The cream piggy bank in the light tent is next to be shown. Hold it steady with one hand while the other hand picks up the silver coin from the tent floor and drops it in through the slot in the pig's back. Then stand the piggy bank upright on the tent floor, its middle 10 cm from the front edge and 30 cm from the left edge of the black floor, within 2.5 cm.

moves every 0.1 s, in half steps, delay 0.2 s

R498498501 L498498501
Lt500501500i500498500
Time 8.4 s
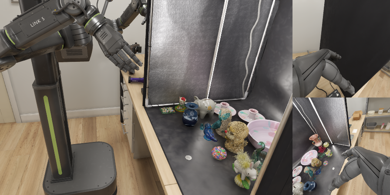C527 R492545403562564546537528411080t513490603i518589604m503590605r489590602l476588586e390549399 L508543545491554416400499510081t513510603i518411604m503411605r489410602l476412586e447566627

Lt500507497i500492496m500495498r500498499
Lt500514493i500488493m500490494r500492496l499496497
L496500501t499517489i500483489m500483488r500488493l499491493
Lt500514489i500484489r500482488l498485486
Lt499508493i500488491m500491493r500487490l499487488
Lt500504496i500492493m500494496
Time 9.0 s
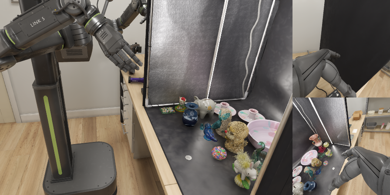C527 R492545403562564546537528412080t513490603i518589604m503590605r489590602l476588586e390549399 L508543545491554416400499510081t512525595i518399599m503398597r489401597l476408583e447566627

Lt500502498i500498497r500497497
Li500497495l499497497
Lm500499499r500499499l499497496
Ll499497496
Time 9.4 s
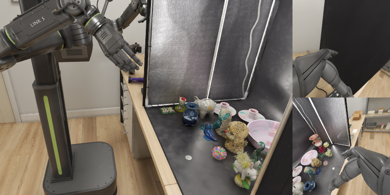C527 R492545403562564546537528411080t513490603i518589604m503590605r489590602l476588586e390549399 L508543545491554416400499510081t512531590i517393594m503390592r489390588l475398574e447566627

Ll499498497
Rt500498500i500502499m500501500
Rt500493497i500509496m500505498r500503499l500501499
Rt499486493i500515491m500511494r500508495l499505497
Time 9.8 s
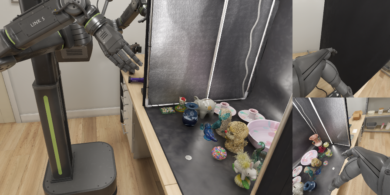C527 R492545403562564546537528411080t512489603i518589604m503590605r489590602l476588586e390549399 L508543545491554416400499510081t512531589i517390590m503389591r489389588l474395570e447566627

Rt500483489i500517489m500517488r500514491l499511491 Ll500500501
Rt499486489i500514489m500513490r500515490l498514488
Rm500509492l498513487 Ll501500500
Ri500505494m500506496r500508494 Ll500500499
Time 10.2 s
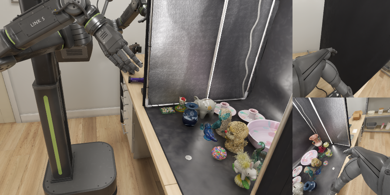C527 R492545403562564546537528411080t512472593i518605596m503605595r489603594l476596580e390549399 L508543545491554416400499510081t512531589i517390589m503389591r489389588l474395570e447566627

Rt501499498r500505496 Ll500500499
Rt501500500i500497502m500499501r500499501l501499501 Lt500499500i500501501m500501501r500501501l500500501
R502504506500498500500t501506505i500490508m500492506r500490507l502493507 L493502494501502502500t500494505i500507505m500507505r500507506l502504506
R511510513500494500500t500510509i500488509m500487509r500488509l501494506e501492497 L486506486501504504500t500489508i500512509m500512509r500512509l502509510
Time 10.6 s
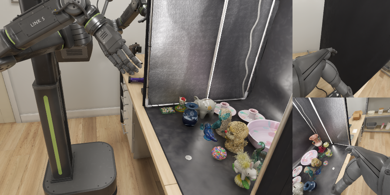C527 R492545403562564546537528411080t512469589i518609591m503610592r489610589l475602573e390549399 L508543545491554416400499510081t512531589i517390590m503389591r489389588l474395569e447566627

R526520524500490500500t500511508i500494504m500494504r500494504l501495504e512488491 L471516470503506507500t500490508i500511508m500511508r500511508l502509509
R542530535500484500500i500495503m500495504r500496502l500499501 L456526453504510511500t500493506i500503503m500505504r500506504l501504504
R560546550503480501500t501501501i500496502m500499500r500498501 L435538433506514517500i500501502r500503502l500502502
R576560565504474505500t500492494i500499500m500499500r500499500 L419548418511518522500t500499500i500503502m500502501
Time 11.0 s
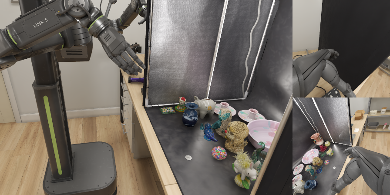C527 R496547406559564549542528413080t512480598i518599598m503600599r489600596l477594581e392547398 L505546541487554417401495512081t512520598i517401598m503401600r489401597l476403579e448566627

R591572574508472510500t500498499i500499500m500498501r500499501 L409554409513520527500t500505496i500503502m500502501
R599578580512472515500t500502501i500501500 L404560406514518531500t500500499e539490474
R604582582517476521500t500504502 L408568407516514535500t500493503i500505502m500502501e547478471
R607582579522482528500t500506503i500499501m500498501 L418578409519506538500t501500500i501500500m500500501e554468466
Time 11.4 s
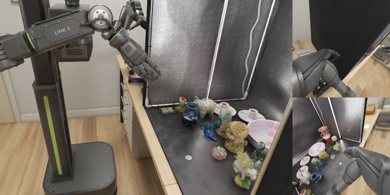C527 R510558418548564560553533422080t513478597i518597599m503598600r489598598l476595580e406544391 L490554526471556423404480522081t512522597i517403600m503402601r489402598l476404580e453567622

R607578577523488538500t500500499i500499500m500501500r500501500 L434590412520496541500t500499501i501500500m500499500e560466455
R608570574524490544500t500501501m500501500r500501500 L449598412523486543500i500497499e566470443
R608562574520490552500m500501500 L462604412520476535500e566478432
R612552579518488557500t501500500i500501500r500499500 L470606411516470524500e561506419
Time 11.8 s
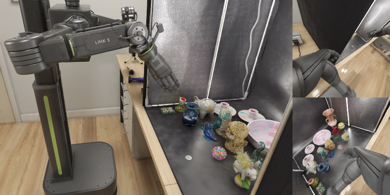C527 R527572431529563572551553433080t513481598i518596600m503598601r489599598l476595580e432542386 L478569511458556429412457518081t513519599i518403600m503402601r489402598l476404580e462562616

R607542583512486558500t500500499 L475598413507470508500e549530415
R602532587505482556500t500500499 L478584414500472494500e541536418
R588526588497478548500t499500500e672482590 L485572416491476478500e529546418
R578518586491476538500e650454601 L492566417485478467500e513564418
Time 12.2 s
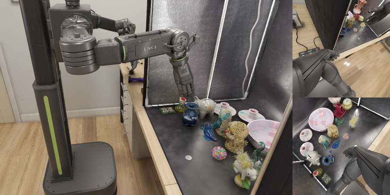C527 R545580443502562578535573441080t513481598i518598600m503598601r489598598l476595580e465542393 L475586496464557426415448501081t512518599i518402600m503402601r489402598l476404580e471565603

R575514585480476527500e634432613 L505570419484476459500e495592416
R578518586470478518500e625430634 L518578418485474454500e477610412
R585530592462478508500e617440654 L531584419488470451500e459618411
R589544597456480498500e606464669 L543586421489464450500e432632408
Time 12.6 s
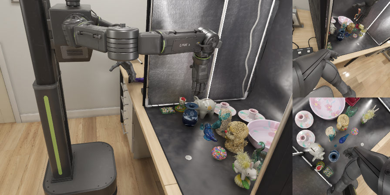C527 R557584457478566572529575440080t512482599i518597600m503598601r489598598l476595580e489534411 L476598482486556418406466493081t512518599i518402600m503402601r489402598l476404580e472578589

R586560595452484486500e587492664 L547570433486456452500e402640407
R576576593452490476500e566516648 L546550448482446453500e377640408
R561580581458494469500 L539522468478442459500e369618416
R547576567466496466500 L533500485476444466500e374592424
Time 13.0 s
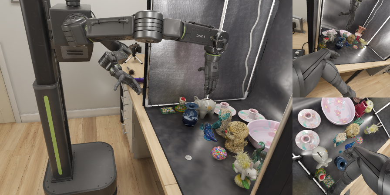C527 R572593472475583550537556426080t512482599i518597600m503598601r489598598l476595580e504530438 L485610469519549415404490473081t512518599i518402600m503402601r489402598l476404580e459599574

R532562550476498471500 L525486499477454474500e398562441
R520548535482498477500 L520484507481466484500e425540460
R509530522490500485500 L513488510487478490500e455522477
R502516512
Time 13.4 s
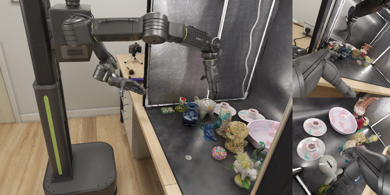C527 R579605481488593535547537419080t512482599i518597600m503598601r489598598l476595580e508534451 L491608467548532419414500449081t512518599i518402600m503402601r489402598l476404580e441612563

R498506507499500496500 L502498506
L500498504
hold
R498498501
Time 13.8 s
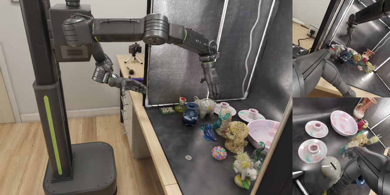C527 R580607482491594533548533419080t512482599i518597600m503598601r489598598l476595580e508535452 L492607468553529420417500445081t512518599i518402600m503402601r489402598l476404580e439613562

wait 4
R496496501
R494496500
L496498501
hold
hold
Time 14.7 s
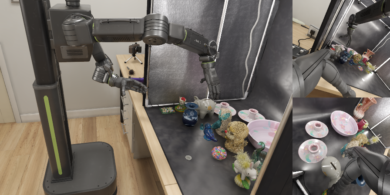C527 R580607482491594533548533419080t512482599i518597600m503598601r489598598l476595580e508534452 L492607469553529420417500445081t512518599i518402600m503402601r489402598l476404580e439613562

hold
R496506501
R496518501500502500500
R496542501
R494560502500504500500
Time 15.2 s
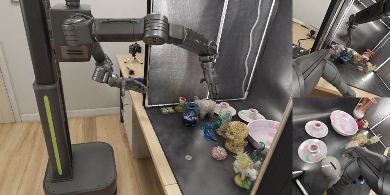C527 R580608482491594533548533419080t512482599i518597600m503598601r489598598l476595580e508535452 L492607469553529420417500445081t512518599i518402600m503402601r489402598l476404580e438613562

R494574502
R496576501e502562510 Le499500498
R496568501e500560511
R496558500t500502501i500496502m500496502r500497502l500498501
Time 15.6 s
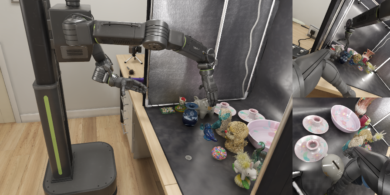C527 R580619482491594533546533418080t512482599i518597600m503598601r489598598l476595580e509542454 L492607469553529420417500445081t512518599i518402600m503402601r489402598l476404580e438613562

R496542500t500508504i500490505m500491504r500492504l500493505
R496530501t500511505i500487505m500487504r500488504l500491507
R498518501i500488503m500488502r500488503l500490506
Rt501508503i500491502m500490501r500490501l500491505
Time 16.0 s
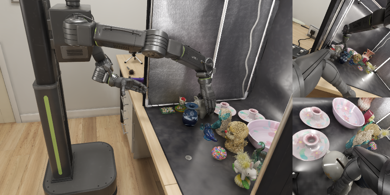C527 R580627482492594533546533418080t512487602i518589604m503590604r490590601l476590584e509549455 L492607469553529420417500445081t512518599i518402600m503402601r489402598l476404580e438613562

R498502501t501508501i500498500l500494503
Ri500501500m500494500r500496500l500496502
Rt500494498i500501500m500495500r500495500
Rt500506501i500493501m500499500r500495500l500498501
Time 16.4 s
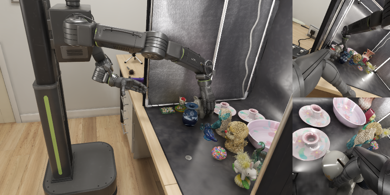C527 R580629482492594533546533418073t513496604i518584605m503580605r490581602l477579590e509550456 L492607469553529420417500445081t512518599i518402600m503402601r489402598l476404580e438613562

Rt500522502i500486502m500496500
Rt501537500i500481501m500493500
Rt502538499i499480501m500491500
Rt502537497i499477500m500489499r500498500l500499500
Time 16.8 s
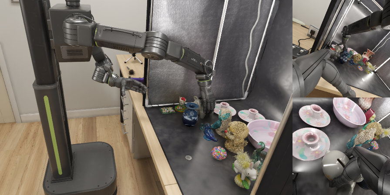C527 R580629482492594533546533418070t512498605i518582605m503579605r490576602l477577591e509550456 L492607469553529420417500445081t512518599i518402600m503402601r489402598l476404580e438613562

Rt502535497
Rt502535497i499476500
Rr500495500
hold
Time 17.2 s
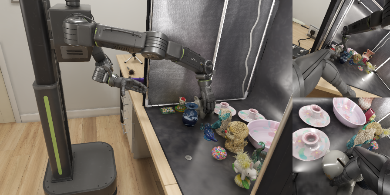C527 R580629482492594534546533418069t512498605i518581605m503578605r490575602l477576591e509550456 L492607469553529420417500445081t512518599i518402600m503402601r489402598l476404580e438613562

hold
R496490501t502536497r500499500
R496478501
R496456501
R498434501
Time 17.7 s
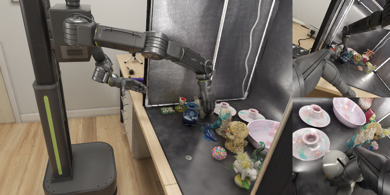C527 R580629482491594533546533418068t512498605i518581605m503578605r489573602l477576591e509549455 L492607469553529420417500445081t512518599i518402600m503402601r489402598l476404580e438613562

R496416501
R496406501
R496400501e496444484
R496396501e496442489
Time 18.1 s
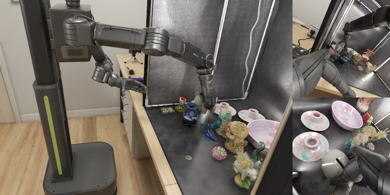C527 R580619482492594533546533418067t512499605i518581605m503577605r489573602l477576591e509542451 L492607469553529420417500445081t512518599i518402600m503402601r489402598l476404580e438613562

R496396500500498500500
R490400497500494500500
R478416493500480500500
R462432485500464500500
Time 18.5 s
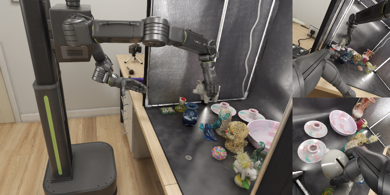C527 R579602482492594533547533418067t512499605i518581605m503577605r489573602l477576591e508533448 L492607469553529420417500445081t512518599i518402600m503402601r489402598l476404580e438613562

R439456476500444500500t503534497
R422474470500428500500e459474400
R412488467500418500500e451484395
R411494468501414502500e446494399
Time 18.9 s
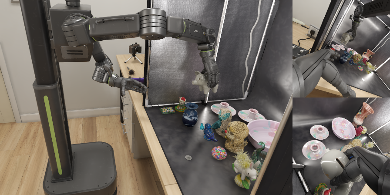C527 R573592479485594531563533430067t512499605i518581605m503577605r489573602l477576591e503527435 L492607469553529420417500445081t512518599i518402600m503402601r489402598l476404580e438613562

R408496467501412502500e444504404
R406496468501410502500
R403498466501408502500
R403498466501406502500
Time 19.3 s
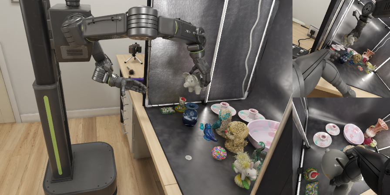C527 R558591473473594520589533468067t513500605i518581605m503577605r489573602l477576591e493526419 L492607469553529420417500445081t512518599i518402600m503402601r489402598l476404580e438613562

R402498469501406502500
R402498469501406502500
R402498469501406502500e437526443
R403500471501408502500e440526450
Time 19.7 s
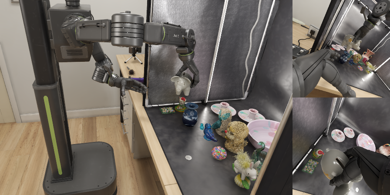C527 R542591467466594503593533517067t513500605i518581605m503577605r489573602l477576591e482531406 L492607468553529420417500445081t512518599i518402600m503402601r489402598l476404580e438613562

R413508474500420500500e449524462
R427522479501434502500
R447542486501452502500
R465564492499468503500
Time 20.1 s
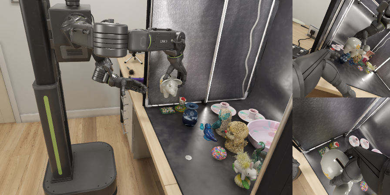C527 R527592462469594487574532560067t513500605i518581605m503577605r489573602l477576591e473535398 L492607468553529420417500445081t512518599i518402600m503402601r489402598l476404580e438613562

R481582496
R491592499500492500500t502533497i499476500
R496596500
R496598500
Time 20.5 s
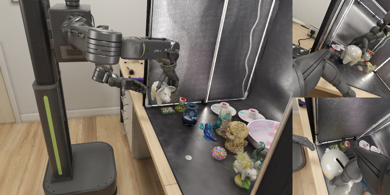C527 R522603460471594481561533572067t513500605i518581605m503577605r489573602l477576591e473538398 L492607469553529420417500445081t512518599i518402600m503402601r489402598l476404580e438613562

R496590501
R496580501e520528514 Le500500500
R497564503e518524512
R498550501e509522507
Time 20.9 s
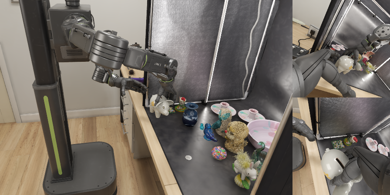C527 R522619460471594481560533573067t513500605i517581605m503577605r489573602l477576591e476542400 L492607468553529420417500445081t512518599i518402600m503402601r489402598l476404580e438613562

R498532501
R498518501
hold
R496504501t500525500i499482501m501493500l500499501
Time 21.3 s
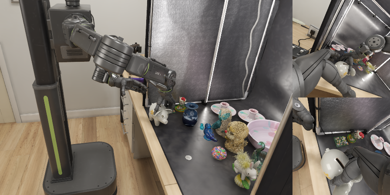C527 R522628459471594481561533572067t513499605i517581605m503577605r489573602l477576591e478545401 L492607469553529420417500445081t512518599i518402600m503402601r489402598l476404580e438613562

Rt500509501i500494501m500498500l500500501
Rt499500500i500501500m500501500r500501500l500501500
Rt500499500i500502500m500502500r500502500
Rt500499500i500502500m500502500r500503500l500503499
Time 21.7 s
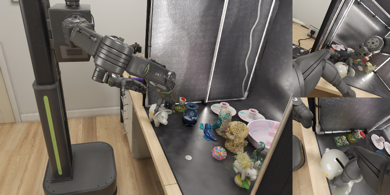C527 R522628460472594481561533572069t513498605i517582605m503577605r489573602l477576591e478545401 L492607469553529420417500445081t512518599i518402600m503402601r489402598l476404580e438613562

Rt500499500i500502500m500503500r500503500l500503499
Rt500495499i500504500m500507500r500507500l500506497
Rt500489496i500509497m500514498r500514499l500512494
Rt498485494i500511495m500516496r500518496l500514492
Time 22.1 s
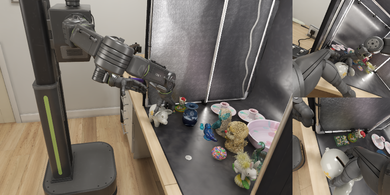C527 R522629460472594481561533572074t513496605i517586605m503580605r489576602l477578590e478545401 L492607468553529420417500445081t512518599i518402600m503402601r489402598l476404580e438613562

Rt500490496r500515496
Rt500495497r500510496
Ri500501499m501502499l499503497
Rt500499499l499503498
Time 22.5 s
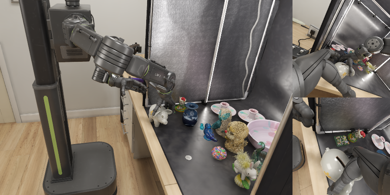C527 R522629460472594481561533572080t512482600i518597600m503597602r489595599l477592583e478545401 L492607469553529420417500445081t512518599i518402600m503402601r489402598l476404580e438613562

hold
hold
Rl500501499
hold
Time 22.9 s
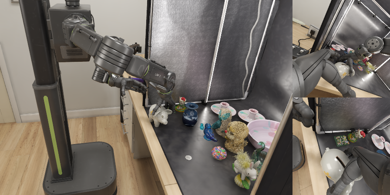C527 R522629460472594481561533572080t513482599i518597600m504598601r489598597l476595581e478545401 L492607469553529420417500445081t512518599i518402600m503402601r489402598l476404580e438613562

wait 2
R498496501
R498490501
R498478501
R499464503
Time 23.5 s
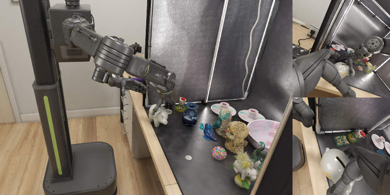C527 R522629460472594481561533572080t513481599i518597600m504598601r489598597l477594582e478545401 L492607469553529420417500445081t512518599i518402600m503402601r489402598l476404580e438613562

R499444503
R498428501
R498414501
R498412501
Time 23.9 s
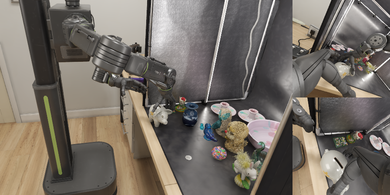C527 R522623460472594481561533572080t513481599i518597600m504598601r489598597l477594582e475543399 L492607469553529420417500445081t512518599i518402600m503402601r489402598l476404580e438613562

R497424503
R497444503
R496468501
hold
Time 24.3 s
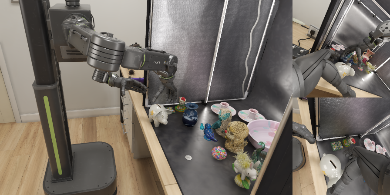C527 R522609460472594481561532572080t513481599i518597600m504598601r489598597l477594582e472541397 L492607469553529420417500445081t512518599i518402600m503402601r489402598l476404580e438613562

hold
R498498501
hold
hold
Rm500499500l499502498
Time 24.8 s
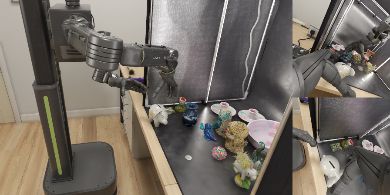C527 R522607459472594481561533572080t513481599i518597600m504598601r489598597l477594582e472541397 L492607469553529420417500445081t512518599i518402600m503402601r489402598l476404580e438613562

Rt500502501i499498501m500484501r500493502
Rt500505503i497495503m500458493r500464501l501484507
Rt500508505i496493504m501447474r502441480l504453503
Ri496494503m501458465r502448462l506441480
Rt500504502r503472459l505458461
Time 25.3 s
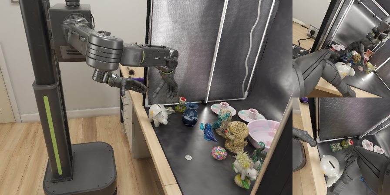C527 R522607459472594481561533572077t513485601i515593602m503557594r488561597l477575590e472541397 L492607469553529420417500445081t512518599i518402600m503402601r489402598l476404580e438613562

Rm501494487l503484467
Rm501498494l500500485
Rm500499495r500500498l500500496
R504498499498502501500r500500499l501500498 L504500500
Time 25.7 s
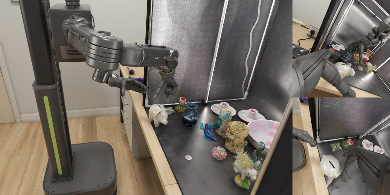C527 R522607459472594481561533572061t513489603i513589604m505537566r491533557l482533552e472541397 L492607469553529420417500445081t512518599i518402600m503402601r489402598l476404580e438613562

R512500493499506503500 L515502501
R517500489500506504500 L519504499
L515502499e521490498
Rt500501500i500499500 Le536484503
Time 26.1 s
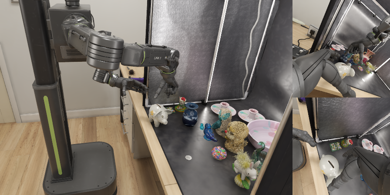C527 R523607458470594481562534571061t513489603i513589604m505537562r491533556l482533550e473541398 L494608468553529420417500445081t512518599i518402600m503402601r489402598l476404580e439613562

R513500491499504503500t500506501i500494501 L517504500
R535504474499512509500t500509500i500490498e518492512 L544510496e542478497
R561514453501518515500t500512495i500485490 L572520492e541476490
R578524436502522516500t500513488i500486487 L594526489e545472483
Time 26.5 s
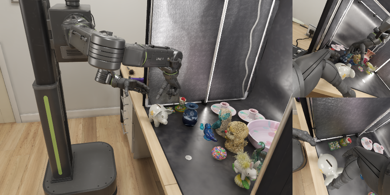C527 R526607456467593482563535569052t513495604i513583604m505537562r491533556l482533550e474541398 L497609468553529420417500445081t512518599i518402600m503402601r489402598l476404580e444610562

R585536420506520515500t500511488i501490490 L594534489e537476479
R584546407507516512500t500510491i501491495 L583542492e526480479
R576556398511510506500t500507496i500497499 L556556495e512490480
R567564391512506498500t500502499i500496500 L533566498e501496480
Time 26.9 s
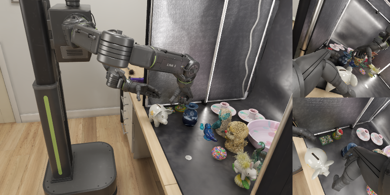C527 R540612444456589489567540563029t513510592i513566592m505537562r491533556l482533550e480541403 L512614466553529420417500445081t512518599i518402600m503402601r489402598l476404580e450606559

R552570384513500484500t500503499i500499500 L516568498e494502479
R535574375512496470500t501504499i501495499r500500499l500500499 L509558495e498498479
R515572372511492455500t500502500i500499500r500501500 L505542492e508492482
R495566376510492443500t500502500i500496499 L503526490i500502501m500501501r500501500e515488483
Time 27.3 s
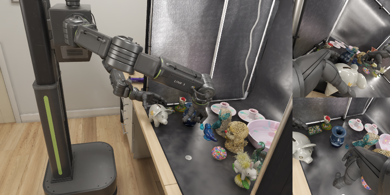C527 R550624426460592497569532565022t513515590i514563591m505537562r491533556l482533550e484548406 L517625465553529420417500445081t512518599i518402600m503402601r489402598l476404580e450606557

R480558392506492442500t500500501i500501500 L504516494t500494503i500509505m500507504r500506504l500506504e517486487
R474552416503494445500 L501510497t500488505i500514505m500512504r500512504l500510507e515488490
R477548445500498461500 Lt500488504i500514504m500513503r500512504l500510507e512490493
R484544470498500477500 Lt500488503i500510502m500512502r500511501l501509506
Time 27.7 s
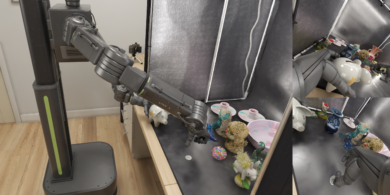C527 R549635408490599501572507569020t513516591i514561591m505537562r491534556l482533550e475553400 L518629463553529420417500445081t512514602i518410604m503408604r489408601l476409584e452604555

R491536488498500490500t500500499 Lt500492501i500507501m500511501r500511500l501507504
R495528498e500526506 Lt500497500i500501500m500505500r500505500l501506503
R496518501 Lt500507498i500501500m500499500r500504500
Lt500492501i500508501m500502500r500502500l500503501
